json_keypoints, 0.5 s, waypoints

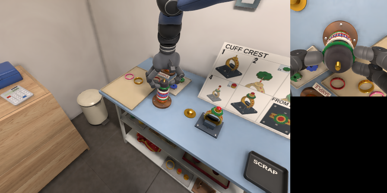R 630 71 122, 6 -2 -100, -39 92 -4, 47, tips 0 -37 161, 15 32 159, -15 34 161. Camera 134 20 532, 68 20 -71, 28 -96 0
{"arm": {"points": [622.9, 73.2, 241.7, 642.5, 40.2, 123.1, 616.5, 102.0, 120.6], "thumb": [0.0, -36.7, 160.7], "index": [15.2, 32.2, 159.4], "middle": [-15.2, 33.5, 160.7]}}

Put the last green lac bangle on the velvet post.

{"arm": {"points": [623.3, 73.0, 227.7, 645.3, 34.8, 109.3, 614.7, 107.6, 106.5], "thumb": [0.0, -42.0, 168.1], "index": [15.2, 39.8, 168.5], "middle": [-15.2, 38.6, 170.1]}}
